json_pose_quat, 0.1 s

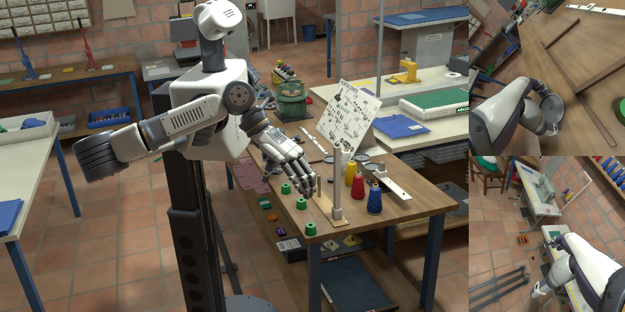R 359 -420 475, 0 -1 -100, 96 -29 0, 96, tips 15 -12 123, 21 106 124, 4 106 125, -13 107 122, -28 104 102. L 100 487 17, 0 0 -100, 51 -86 0, 68, tips 15 -3 124, 24 -85 125, 6 -86 125, -10 -40 66, -21 -39 60. Base. Camera 549 -1262 976, -31 84 -44, 95 30 -10
{"right": {"position": [0.359, -0.420, 0.475], "rotation": [0.002, 0.804, 0.595, -0.002], "gripper": 0.096, "thumb": [0.015, -0.012, 0.123], "index": [0.021, 0.106, 0.124], "middle": [0.004, 0.106, 0.125], "ring": [-0.013, 0.107, 0.122], "little": [-0.028, 0.104, 0.102]}, "left": {"position": [0.100, 0.487, 0.017], "rotation": [0.002, -0.965, -0.262, -0.001], "gripper": 0.068, "thumb": [0.015, -0.003, 0.124], "index": [0.024, -0.085, 0.125], "middle": [0.006, -0.086, 0.125], "ring": [-0.010, -0.040, 0.066], "little": [-0.021, -0.039, 0.060]}, "base": [0.000, 0.000, 0.000]}

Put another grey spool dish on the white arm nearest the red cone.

{"left": {"position": [0.101, 0.487, 0.017], "gripper": 0.050, "thumb": [0.016, -0.022, 0.124], "index": [0.023, -0.077, 0.125], "middle": [0.006, -0.080, 0.124], "ring": [-0.010, -0.040, 0.063], "little": [-0.021, -0.039, 0.057]}}
